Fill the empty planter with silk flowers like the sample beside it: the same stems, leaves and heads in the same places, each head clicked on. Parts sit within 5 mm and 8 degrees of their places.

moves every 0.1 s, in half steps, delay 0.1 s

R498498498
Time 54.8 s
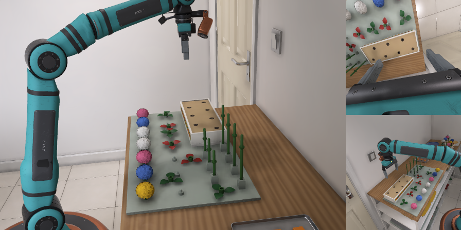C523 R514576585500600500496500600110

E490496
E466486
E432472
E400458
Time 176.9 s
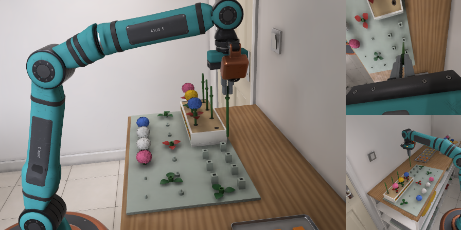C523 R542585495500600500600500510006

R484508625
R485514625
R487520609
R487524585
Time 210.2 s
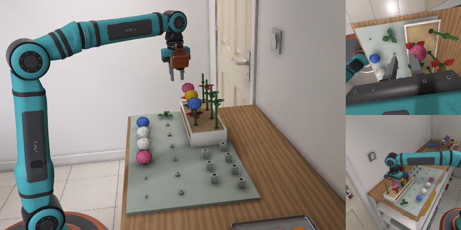C523 R500605587501600499598500520030

R436606522502490500500
R451616516502490500500
R469608511500492500500
R482592506500494500500
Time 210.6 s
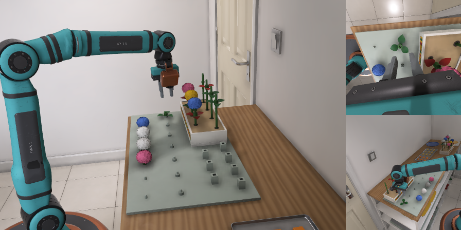C523 R490625591500600500597500526030

R491562502
R497530497
hold
hold
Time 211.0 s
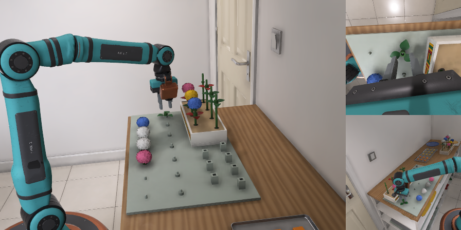C523 R489634591500600500596500527030

hold
R496512499
R496526499
R496532499
R497528497
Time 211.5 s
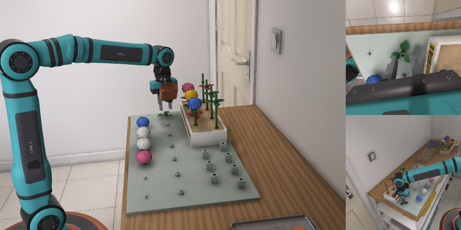C523 R489637591500600500596500527030

hold
R497506497
hold
hold
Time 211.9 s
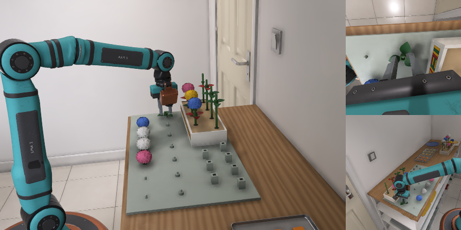C523 R489640591500600500596500527030

hold
R499496498500500500481
hold
hold
hold
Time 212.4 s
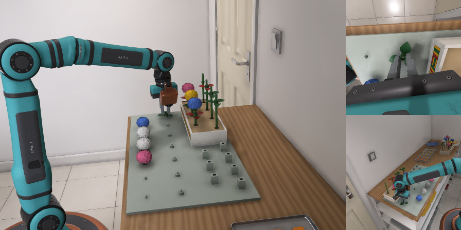C523 R489640591500600500596500527015

R498494499
R498474499500500500495
R499448498500502500500
R501418498502514501500
R502396499502526501500
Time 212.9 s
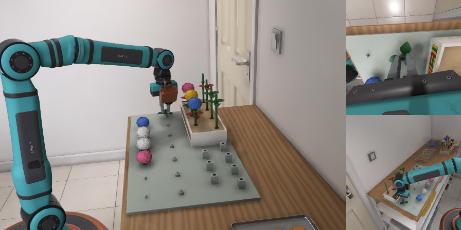C523 R489634591500600500597500526015

R512386501500534500500
R522386502500536500500
R540390504500538500500
R554398505500538500500
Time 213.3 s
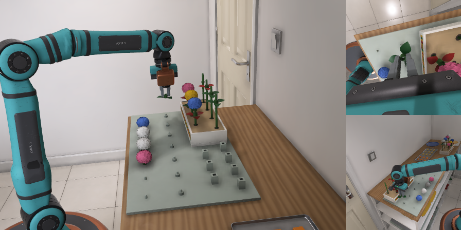C523 R491617592500600500600500509015

R570408508500538500500
R580420509500538500500
R593432511500538500500
R601446510500538500500
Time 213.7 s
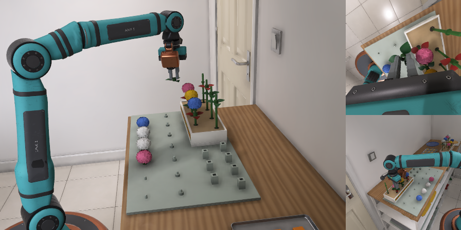C523 R503600593500600500599500484015

R607462513500538500500
R607474511500536500500
R591488511500528500500
R568498506502518499500
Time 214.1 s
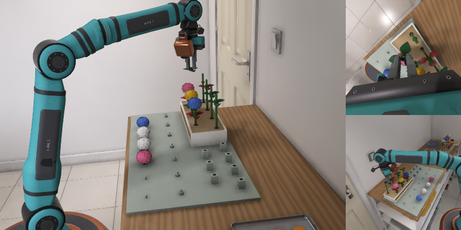C523 R522592595499600500592500462015

R538502502
hold
hold
hold
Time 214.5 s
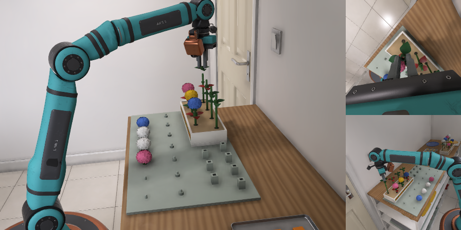C523 R531592596499600500589501454015

hold
R499510498
R498522496
R496530497
